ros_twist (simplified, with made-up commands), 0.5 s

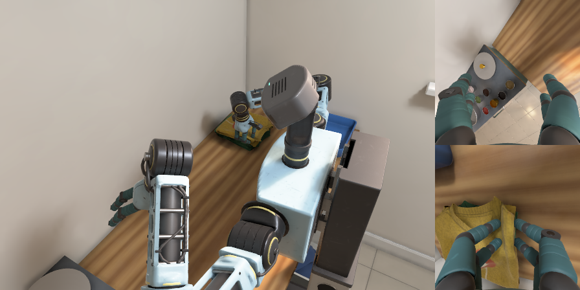R 364 -435 69, -5 -27 -96, 16 95 -28, 19, tips 18 -18 131, 19 17 130, -19 17 131, -19 -18 131. L 298 311 401, 42 3 -91, -75 -56 -37, 112, tips 19 66 131, 19 -66 131, -19 -66 131, -19 67 131. Base. Camera -82 653 987, 37 -68 -63, -89 -45 -4

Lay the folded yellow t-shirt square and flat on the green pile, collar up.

right_twist: {linear: {x: 0.000, y: 0.011, z: 0.011}, angular: {x: 0.00, y: 0.00, z: 0.00}}
right_gripper: {position: 0.039}
right_thumb: {thumb_x: 0.000, thumb_y: -0.014, thumb_z: 0.000}
right_index: {index_x: 0.000, index_y: 0.013, index_z: 0.000}
right_middle: {middle_x: 0.000, middle_y: 0.013, middle_z: 0.000}
right_ring: {ring_x: 0.000, ring_y: -0.014, ring_z: 0.000}
left_twist: {linear: {x: 0.000, y: 0.000, z: 0.000}, angular: {x: 0.00, y: 0.00, z: 0.00}}
left_gripper: {position: 0.112}
left_thumb: {thumb_x: 0.000, thumb_y: 0.000, thumb_z: 0.000}
left_index: {index_x: 0.000, index_y: 0.000, index_z: 0.000}
left_middle: {middle_x: 0.000, middle_y: 0.000, middle_z: 0.000}
left_ring: {ring_x: 0.000, ring_y: 0.000, ring_z: 0.000}
cmd_vel: {linear: {x: 0.000, y: 0.000}, angular: {z: 0.000}}
